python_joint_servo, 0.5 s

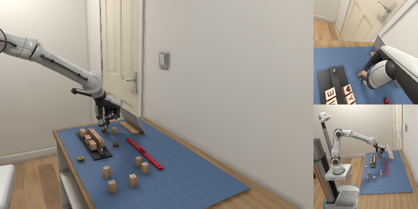R joints -20 13 107 25 35 -62, 598 280 49, 0 0 -100, 68 74 0, 4, tips 21 47 176, 22 83 178, 9 62 101, -14 57 90, -30 56 81. Torso joints 359. Base. Camera 344 -891 489, 41 87 -26, 91 -42 3
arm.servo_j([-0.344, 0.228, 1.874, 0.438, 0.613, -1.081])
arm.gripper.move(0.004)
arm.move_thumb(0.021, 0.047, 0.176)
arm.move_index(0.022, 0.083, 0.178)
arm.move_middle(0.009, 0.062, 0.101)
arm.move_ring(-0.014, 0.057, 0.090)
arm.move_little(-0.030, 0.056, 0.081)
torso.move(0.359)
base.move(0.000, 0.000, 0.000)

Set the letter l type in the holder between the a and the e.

arm.servo_j([-0.328, 0.079, 1.939, 0.263, 0.637, -0.826])
arm.gripper.move(0.000)
arm.move_thumb(0.022, 0.059, 0.173)
arm.move_index(0.024, 0.071, 0.175)
arm.move_middle(0.009, 0.062, 0.094)
arm.move_ring(-0.014, 0.058, 0.084)
arm.move_little(-0.030, 0.058, 0.075)
